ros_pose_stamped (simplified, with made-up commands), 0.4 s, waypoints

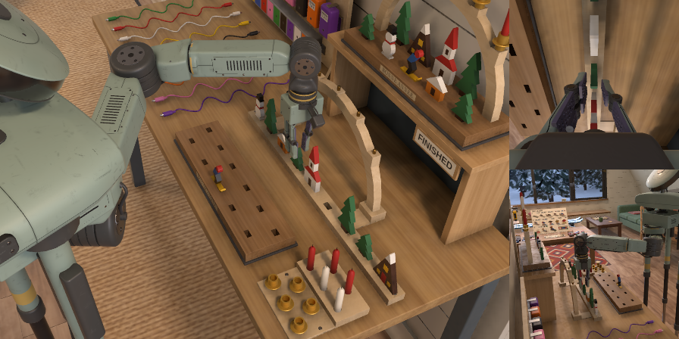R 758 -53 86, 0 0 -100, 93 -38 0, 24. Base. Camera -88 -684 1004, 53 49 -69, 68 -73 1
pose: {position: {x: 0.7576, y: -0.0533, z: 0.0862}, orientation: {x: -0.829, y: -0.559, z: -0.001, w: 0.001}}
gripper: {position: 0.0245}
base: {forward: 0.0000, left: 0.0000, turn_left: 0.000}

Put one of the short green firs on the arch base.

pose: {position: {x: 0.7577, y: -0.0532, z: 0.0636}, orientation: {x: -0.829, y: -0.559, z: -0.001, w: 0.000}}
gripper: {position: 0.0000}
base: {forward: -0.0001, left: 0.0000, turn_left: 0.000}
